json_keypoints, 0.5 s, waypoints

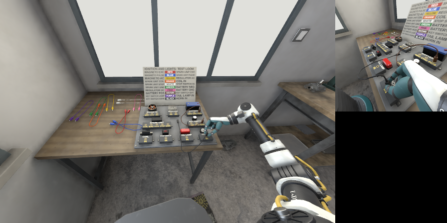R 434 -352 63, -34 60 -72, 86 51 2, 0, tips 16 36 124, 16 58 126, 7 45 64, -10 43 57, -22 41 52. Base. Camera 112 -11 594, 71 -20 -68, -25 -97 3
{"arm": {"points": [475.3, -424.2, 149.0, 425.2, -357.0, 62.6, 442.7, -346.6, 62.9], "thumb": [15.9, 36.1, 124.3], "index": [16.0, 58.1, 125.9], "middle": [6.8, 44.8, 64.1], "ring": [-10.3, 42.6, 57.0], "little": [-21.5, 41.4, 51.7]}, "base": [0.0, 0.0, 0.000]}

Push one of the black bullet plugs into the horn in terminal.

{"arm": {"points": [474.2, -429.5, 146.0, 426.1, -361.1, 59.3, 443.3, -350.9, 60.1], "thumb": [17.2, 53.4, 117.1], "index": [19.2, 40.0, 118.9], "middle": [6.8, 44.2, 64.0], "ring": [-10.5, 43.6, 55.6], "little": [-21.5, 41.9, 51.2]}}
